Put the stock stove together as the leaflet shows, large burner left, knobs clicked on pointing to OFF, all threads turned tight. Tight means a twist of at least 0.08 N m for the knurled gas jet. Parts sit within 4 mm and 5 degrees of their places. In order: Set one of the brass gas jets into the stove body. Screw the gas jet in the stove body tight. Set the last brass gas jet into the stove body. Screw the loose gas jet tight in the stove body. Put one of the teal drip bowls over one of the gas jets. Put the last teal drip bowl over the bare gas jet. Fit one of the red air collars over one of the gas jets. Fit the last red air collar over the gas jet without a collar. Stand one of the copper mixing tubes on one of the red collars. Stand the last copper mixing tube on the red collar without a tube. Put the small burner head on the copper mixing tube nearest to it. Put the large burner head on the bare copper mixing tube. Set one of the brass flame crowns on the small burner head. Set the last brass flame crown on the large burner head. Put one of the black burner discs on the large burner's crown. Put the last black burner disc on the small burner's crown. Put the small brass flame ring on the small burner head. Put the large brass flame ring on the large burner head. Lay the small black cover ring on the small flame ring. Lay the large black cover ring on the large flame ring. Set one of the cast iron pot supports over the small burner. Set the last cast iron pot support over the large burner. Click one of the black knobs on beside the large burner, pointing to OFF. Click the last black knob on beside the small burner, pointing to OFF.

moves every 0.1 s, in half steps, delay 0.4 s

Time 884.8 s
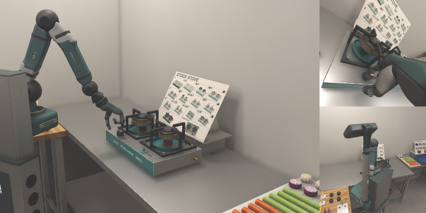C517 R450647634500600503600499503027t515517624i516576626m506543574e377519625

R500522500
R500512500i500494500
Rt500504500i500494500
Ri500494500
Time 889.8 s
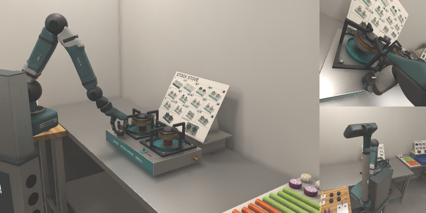C517 R454654634501600508600500495017t518524624i515569625m507543563e386522625

R500498500506508500500
R500498500507508499500
R499498499506508500500
hold
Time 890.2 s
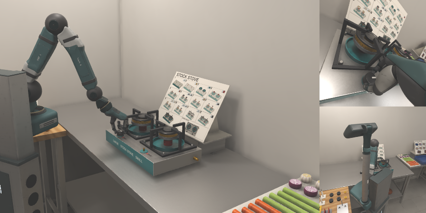C517 R454654634501599511600500491017t516524624i515568625m507544563e386522625

R500498500501502499500
hold
R500498500500500500500
Rt501513497i502487497
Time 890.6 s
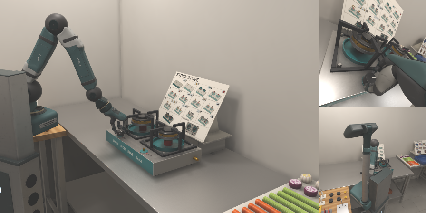C517 R454654634502599514599500486018t515524624i516568625m507544563e386522625

Rt500504499i500496499
Rt500499500i500501500
Rt500497500i500503500
Rt500495500i500505500
Rt500495500i500506500m500499505
Rm500500506
Rm500500506
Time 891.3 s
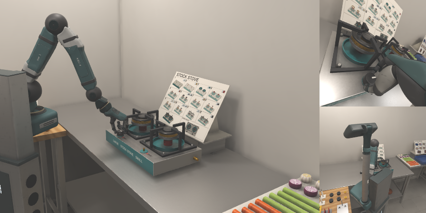C517 R454653634502599515599500485020t515522624i515570625m507544563e386522625

Rt501500500m500500506
R500496500t501497500i500503500m500500505
R500478500m500500504
R497454500
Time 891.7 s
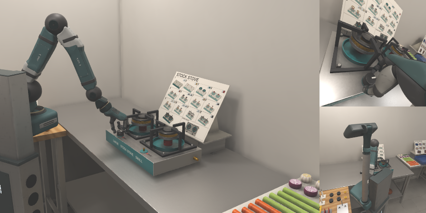C517 R454653634502599515599500485028t515517624i516576625m507544568e386522625

R497432500
R500416500
R500404503
R499398507500498500500
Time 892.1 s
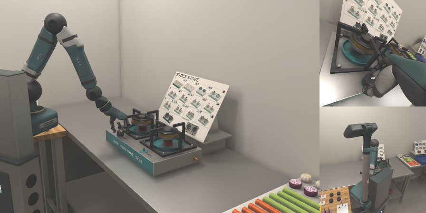C517 R454650634502599515599500485031t515515624i516579625m507544573e381520624

R496402524500494500500
R493418547501488501500
R488454573501482501500
R485492593501476501500
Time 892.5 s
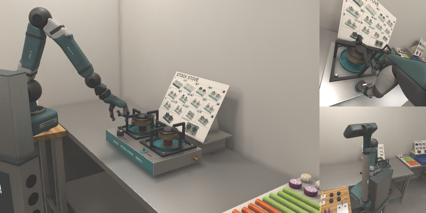C517 R454631634503599515599499486032t515514624i516579625m507544574e361514624

R484522600501474501500
R482542602503476500500
R482554599503478500500
R484560595503478500500
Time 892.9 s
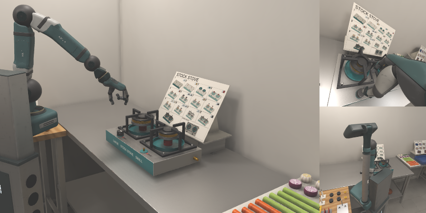C517 R451617645501599515600500496032t515514624i516579625m507544574e352514624

R484570586503480500500
R485580576503484500500
R488590562503488500500
R490598549503490500500
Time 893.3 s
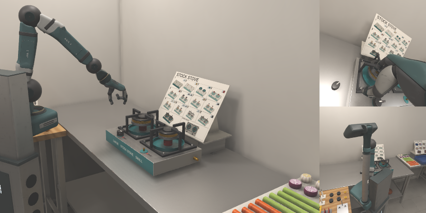C517 R448626665498599516599500514032t515514624i516579625m507544574e362515628

R493600532501494499500
R494598517501496499500
R494580508
R497556503
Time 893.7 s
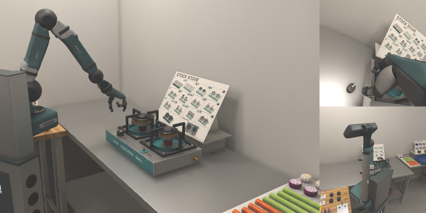C517 R446643680495599516597500525032t515514624i516579625m507544574e379521639

R499528501
R500510500
hold
hold
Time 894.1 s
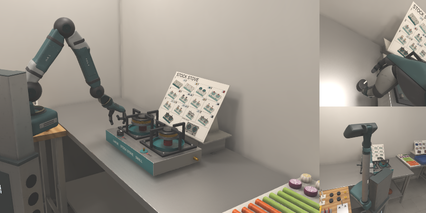C517 R445662683495599517596500528032t515514624i516579625m507544574e392530647

R500516500
R500532500t500506500i500495500
R500538500
R500532500
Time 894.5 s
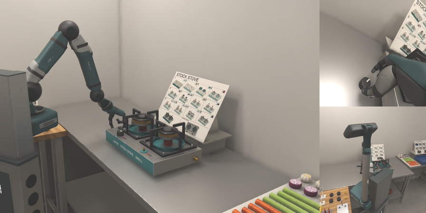C517 R445664683496598517596500528032t515514624i516579625m507544574e393531648

R499520499t500504500i500496500
R499510499i500496500
R500504500t500503500i500496500
Rt500503500i500496500
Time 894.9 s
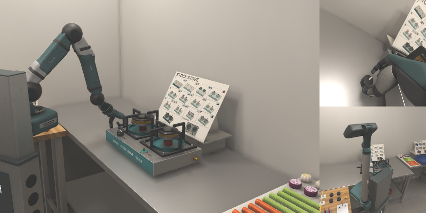C517 R445671683495598517596500528026t515519624i516575625m507544574e399536651

Rt500503500i500496500
Rt499500500i500499500
Rt500506499i500494499m500500499
Rt500512498i501488497m500500497
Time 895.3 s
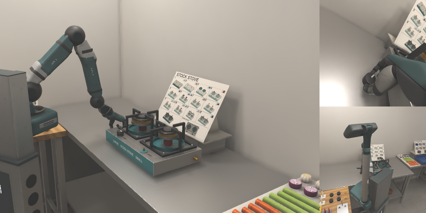C517 R445673683496598517596500528020t516522624i516570625m507544574e400537651

Rt501515497i502485496
Rm500500497
Rt502516496i502485496m500500497
Rt501516496m500500497
R500496500m500500497
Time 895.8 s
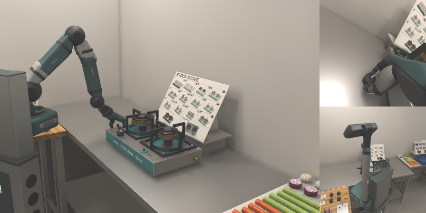C517 R445673683496598517596500528018t515523624i515569625m507544572e400537651

R500478500m500500497
R500456500
R499434499m500500497
R500418500
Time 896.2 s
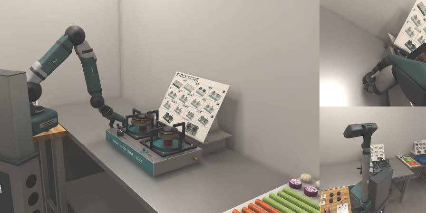C517 R445673683496598517596500528017t515524624i516568625m507544568e399537651

R501406499
R501398496499502501500m500501498
R503396486499504501500
R507400470500508500500
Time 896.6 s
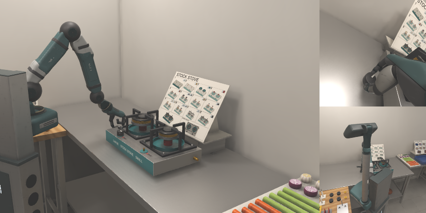C517 R445662683496598517596499528017t515524624i516568625m507544565e389527646

R512412449501514501500
R516426431501520501500
R520446415500524500500
R522464403500526500500
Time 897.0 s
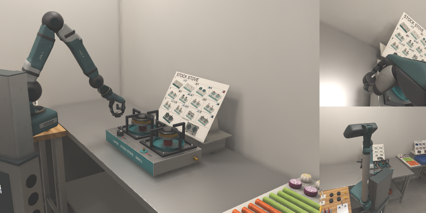C517 R445640681496598517597500525017t515524624i516568625m507545563e371517635

R523478396500530500500
R525486391500530500500
R526488390500530500500
R526488387500530500500
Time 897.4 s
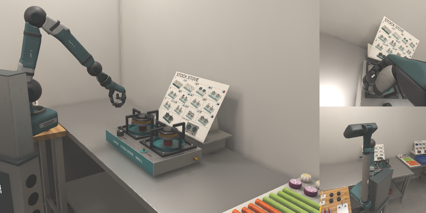C517 R449625665498598519599500510017t515524624i516568625m507545563e359514627

R526490387500530500500
R528492388500530500500
R533490389500530500500
R538490390500528500500
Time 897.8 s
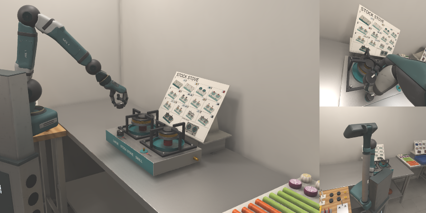C517 R454621644503598520599500488017t515524624i516568625m507545563e356514624

R545490391499526499500
R552492396499522499500
R559494403499520499500
R566498410501518499500
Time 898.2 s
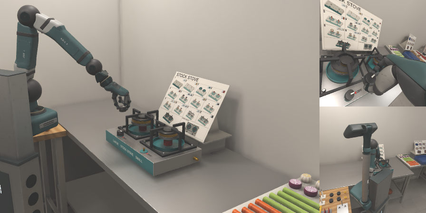C517 R460619622507598520594501466017t515524624i516568625m507545563e360514622

R569516416501516499500
R566540424499512499500
R551568441499508499500
R533590459499506499500
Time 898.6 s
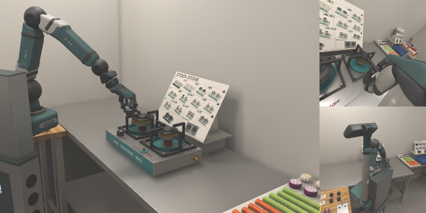C517 R472617602510598519588500452017t515524624i516568625m507545563e371517618

R517600478
R509598489
R503582494
R500558497
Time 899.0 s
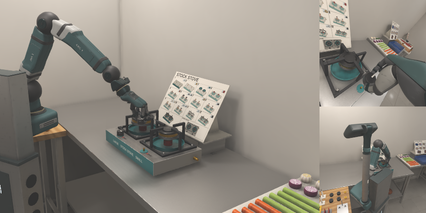C517 R485627588511598519583501445017t515524624i516568625m507545563e387524611

R499528499
hold
Rt502516496
hold
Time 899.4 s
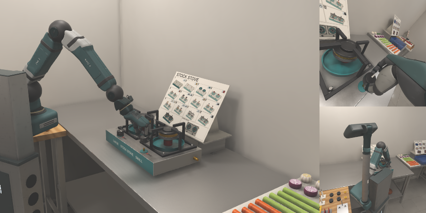C517 R487646586512598518583501444017t515524624i516568625m507545563e398531607

R500502500
R500508500
R499514501
R500514500
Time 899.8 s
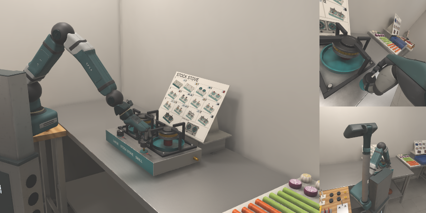C517 R486648586512598518583500444017t515524624i516568625m507545563e398531607

R500510500
R500508500
R500510500
R500512500
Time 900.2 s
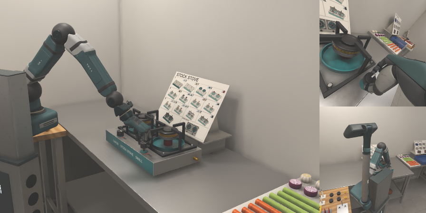C517 R486650586512598518583500444017t516524624i516568625m507545563e399532607

R500510500
hold
hold
R500500500
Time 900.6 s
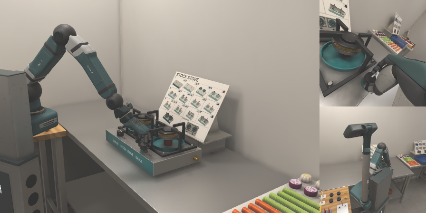C517 R486652586512598518583500444017t516525624i516568625m507545563e401534606

hold
hold
R499500501497496503500
R500502503494492503500t501511498i501489498
Rt500504499i500496499
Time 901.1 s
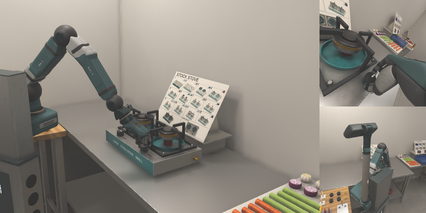C517 R486653586512598518583500444017t516525624i516568625m507545563e401534606

Rt500499500i500501500
Rt500497500i500503500
Rt500495500i500505500
Rt500494500i500506500m500499505
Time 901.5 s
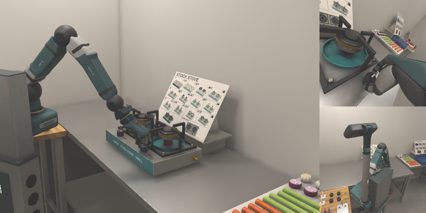C517 R486653586510598516585500447017t516524624i515568625m507545563e401534606

Rm500499506
Rm500500506
Rm500500506
Rt499500500m500500505
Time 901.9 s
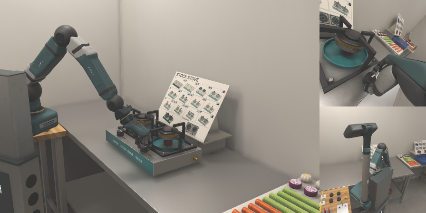C517 R486653586510598516585500447024t516520624i515573625m507545564e401534606

R500498500m500499504
R500482500499496501500
R499468501494494503500
R494468503490486504500
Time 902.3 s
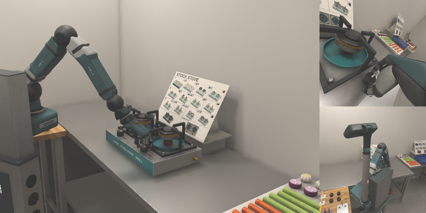C517 R486653586510598516585500447028t516517624i515576625m507544572e401534606

R489480506487480507500m499500501
R482490510486476508500
R476498513484476507500
R476506510486480506500
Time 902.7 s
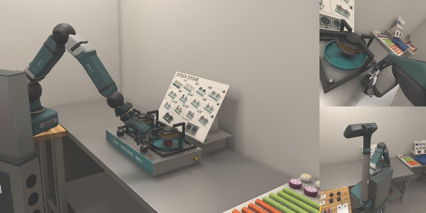C517 R486648586508599513588499452028t515517624i515576625m507543574e398531607

R482512507490484504500
R490514504494492503500
R497516503
R499520501
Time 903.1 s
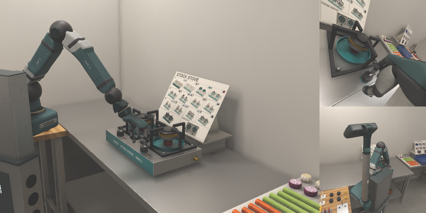C517 R481648588502600502595499468028t515517624i515576625m506543574e396529609

R497524500
R496524501501500504500i500500501
R496520501
R496506501
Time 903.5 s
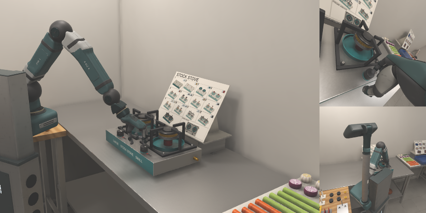C517 R480649588502600500596498472027t515517624i515576625m506543574e396530609

R500492500i500501501
R516488496i501500501
R528490492
R533502490i500499500
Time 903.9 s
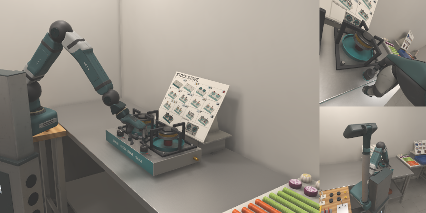C517 R479649588502600499596498472028t515517624i515577625m506543574e396529609

R528514492
R517524494
R504528499t500505500i500493499
R500522500
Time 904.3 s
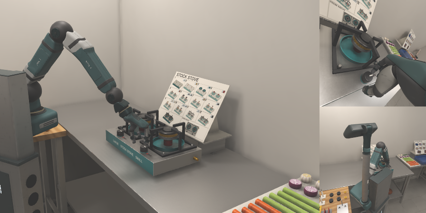C517 R484648587500600500596500472028t515517624i516577626m506543574e398531608

R500512500
R500504500t500503500i500495500
Rt500503500
Rt500501500i500499500
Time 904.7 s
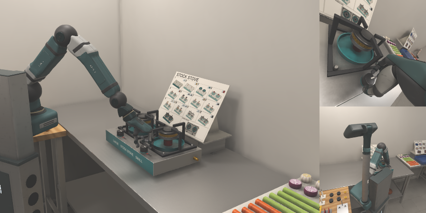C517 R486653586500600500596500472022t515520624i515572625m506543574e402534607

Rt501506499i501493498m501500498
Rt501512498i501488497m501500497
Rt501514497i501486496
Rt501515497i502485496m500500497
Ri502485496m500500497
R500498500t501512497i502487497m500500497
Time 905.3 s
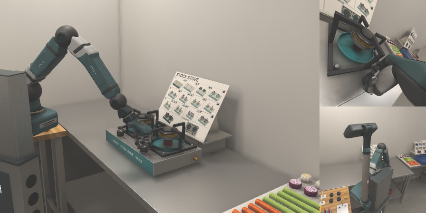C517 R487654586500600500596500472018t515523624i515569625m507543572e402534607

R500496500t500510498i501489498m500500497
R500494500t500505499i501493499m500500497
Rt500506499m500500497
Rt500508499i501490498m500500497
Rt500510498i501489497m500500497
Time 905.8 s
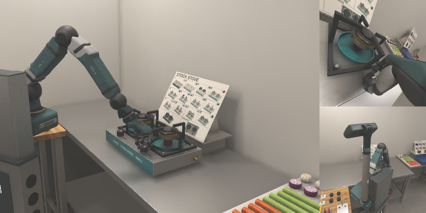C517 R486653586500600500596500472017t515524624i515569625m507543568e402534607

Rt500508498i501491498m500500499
R499498501t500503499i500497499m500500501
R497500500t500499500i500502500m500500502
Rt500497500i500504500
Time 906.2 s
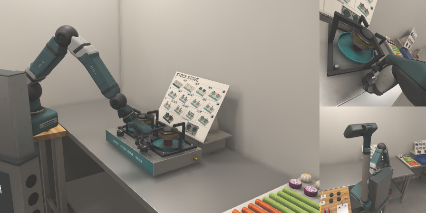C517 R487653586500600500596500472018t515523624i515569625m507543564e402534607

R500500500t500495500i500505500
Rt500494500i500506500m500500504
Rt500497500i500504500m500500506
Rm500500506
Rm500500505
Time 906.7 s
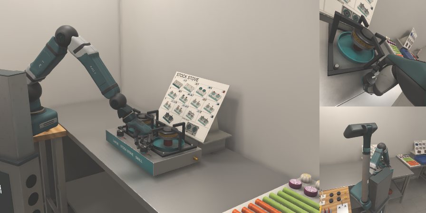C517 R486653586500600500596500472023t515520624i515573625m507543566e402534607

R500496500t500494500i500505500
R500478500t500482500i500517500
R497458500t500474500i500524500
R494436500t500477499i500520499
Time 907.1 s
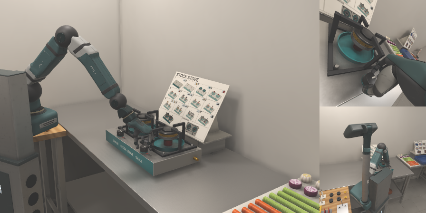C517 R486653586500600500596500472028t515517624i515577625m507543572e402534607

R489422503t500486498i500513497
R473416507
R455416514
R436426518t500499500
